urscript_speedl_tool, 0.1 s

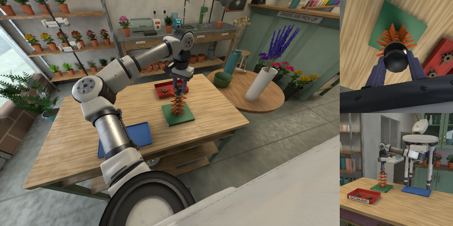R 50 359 490, 0 100 0, -85 0 53, 39. Base. Camera 560, 0 75 66, 100 0 0

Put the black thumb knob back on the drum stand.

speedl(in_tool([0.000, 0.000, 0.000, 0.00, 0.00, 0.00]), a=5)
rq_move(138)
set_base([0.000, 0.000, 0.00])
